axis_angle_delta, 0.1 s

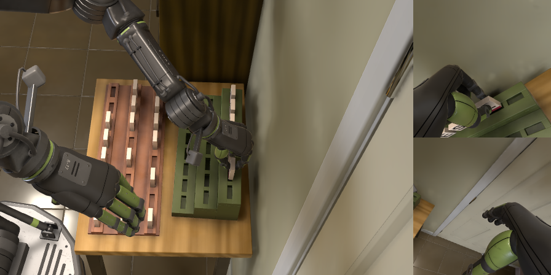R 454 -158 489, 0 0 -100, 100 0 0, 96, tips 15 -12 123, 21 106 124, 4 106 125, -13 107 122, -28 104 102. L 656 152 136, 5 1 -100, -99 -12 -5, 0, tips 15 -35 124, 16 -56 126, 7 -45 63, -10 -43 56, -22 -42 51. Base. Camera 614 -509 1235, -2 55 -83, 99 13 6

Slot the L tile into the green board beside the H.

right position: 0.0 0.0 0.0
left position: -0.2 -0.1 -0.5; rotation: 0.55 -0.84 -0.01 1.3; gripper: 0.0; thumb: 0.1 -0.9 -0.3; index: 0.2 1.0 -0.3; middle: 0.0 0.0 0.0; ring: 0.0 0.0 0.0; little: 0.1 0.1 0.0
base: 0.0 0.0 0.0
